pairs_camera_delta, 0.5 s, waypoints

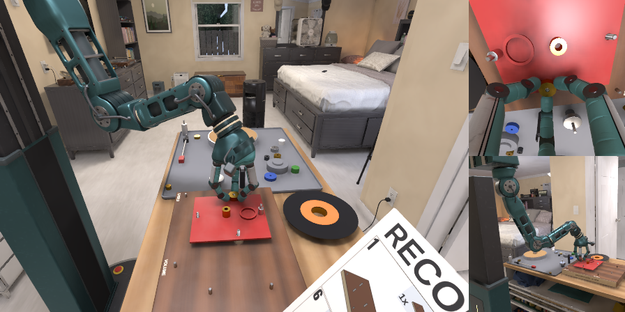R 0 88 581, 1 88 47, -82 -26 50, 22, tips 0 -19 153, 17 10 153, -17 10 153. Base. Camera 423, -1 -88 -47

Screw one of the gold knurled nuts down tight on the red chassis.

position x=+0 y=+1 z=+0 rotation rx=-0.2 ry=+7.6 rz=+3.7 grip=-19 thumb thumb_x=+0 thumb_y=+24 thumb_z=-14 index index_x=-30 index_y=-18 index_z=-22 middle middle_x=+32 middle_y=-18 middle_z=-24 | base forward=+0 left=+0 turn_left=+0.0
